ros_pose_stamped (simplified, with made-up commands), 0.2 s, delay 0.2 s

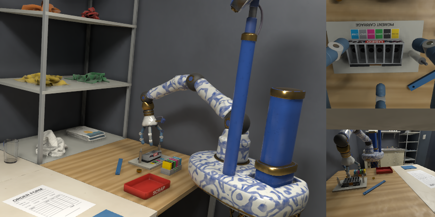R 595 54 121, -24 -8 -97, 14 98 -12, 104, tips 0 -60 147, 52 30 147, -52 30 147. Base. Camera -920 1199 687, 77 -61 -19, -60 -79 10
pose: {position: {x: 0.5946, y: 0.0541, z: 0.1212}, orientation: {x: -0.077, y: -0.989, z: 0.050, w: 0.118}}
gripper: {position: 0.1038}
thumb: {thumb_x: 0.0000, thumb_y: -0.0600, thumb_z: 0.1466}
index: {index_x: 0.0518, index_y: 0.0301, index_z: 0.1468}
middle: {middle_x: -0.0518, middle_y: 0.0300, middle_z: 0.1467}
base: {forward: 0.0000, left: 0.0000, turn_left: 0.000}

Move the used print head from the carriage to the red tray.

pose: {position: {x: 0.6091, y: 0.0467, z: 0.1167}, orientation: {x: -0.073, y: -0.986, z: 0.062, w: 0.134}}
gripper: {position: 0.1045}
thumb: {thumb_x: 0.0000, thumb_y: -0.0598, thumb_z: 0.1466}
index: {index_x: 0.0524, index_y: 0.0301, index_z: 0.1467}
middle: {middle_x: -0.0522, middle_y: 0.0301, middle_z: 0.1467}
